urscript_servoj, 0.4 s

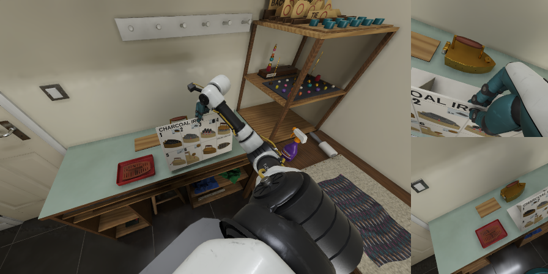R joints 24 44 109 45 -96 46, 496 -395 322, -1 35 -94, 89 -43 -17, 0, tips 14 36 124, 24 48 125, 6 50 125, -10 43 56, -22 42 51. Torso joints 458. Base. Camera 52 -59 761, 53 -46 -72, -66 -75 0
servoj([0.4260, 0.7730, 1.8955, 0.7824, -1.6720, 0.8110])
rq_move(255)
set_thumb([0.014, 0.036, 0.124])
set_index([0.024, 0.048, 0.125])
set_middle([0.006, 0.050, 0.125])
set_ring([-0.010, 0.043, 0.056])
set_little([-0.022, 0.042, 0.051])
set_torso([0.458])
set_base([0.000, 0.000, 0.0000])

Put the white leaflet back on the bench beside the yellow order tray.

servoj([0.3788, 0.7475, 1.8748, 0.7303, -1.6195, 0.8169])
rq_move(254)
set_thumb([0.018, 0.059, 0.115])
set_index([0.022, 0.044, 0.124])
set_middle([0.005, 0.041, 0.120])
set_base([0.000, 0.000, -0.0001])
